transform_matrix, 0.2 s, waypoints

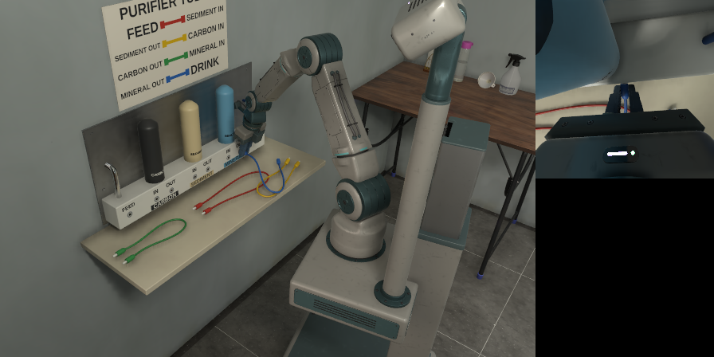R 546 -265 67, 29 -8 -95, -26 -97 0, 13. Base. Camera -137 1039 928, 34 -76 -55, -91 -42 1
matrix: 0.919 -0.262 0.294 0.546 -0.248 -0.965 -0.085 -0.265 0.306 0.005 -0.952 0.067; gripper: 0.013
base: 0.000 0.000 0.000

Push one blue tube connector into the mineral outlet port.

matrix: 0.906 -0.270 0.327 0.554 -0.253 -0.963 -0.094 -0.268 0.340 0.003 -0.940 0.067; gripper: 0.000
